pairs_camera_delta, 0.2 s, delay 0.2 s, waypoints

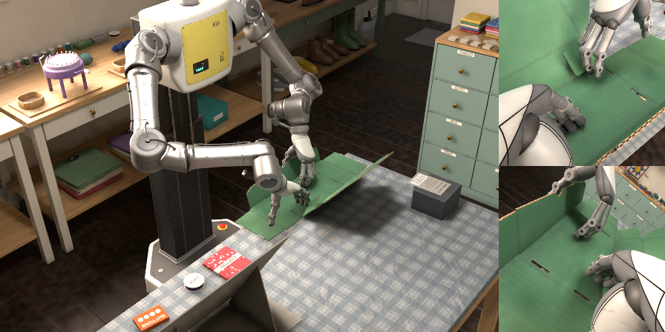R 113 147 1871, 0 86 52, 68 -38 63, 104, tips 7 -23 126, 25 126 127, 6 126 127, -11 125 124. L 148 33 2033, -31 80 52, -57 -59 57, 84, tips 10 1 133, 25 -98 136, 7 -99 135, -10 -96 130. Base. Camera 2059, -4 -84 -55

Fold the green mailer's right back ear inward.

R: position x=+19 y=-3 z=+6 rotation rx=+0.3 ry=+0.4 rz=+0.5 thumb thumb_x=+0 thumb_y=+0 thumb_z=+0 index index_x=+0 index_y=+1 index_z=+0 middle middle_x=-1 middle_y=+0 middle_z=+0 ring ring_x=+0 ring_y=+3 ring_z=-1 | L: position x=-2 y=+6 z=+7 rotation rx=+1.0 ry=-1.0 rz=+1.3 grip=-1 thumb thumb_x=+0 thumb_y=-1 thumb_z=+1 index index_x=+0 index_y=+1 index_z=+0 middle middle_x=+0 middle_y=-1 middle_z=+1 ring ring_x=-2 ring_y=+1 ring_z=+1 | base forward=+1 left=+0 turn_left=+0.0
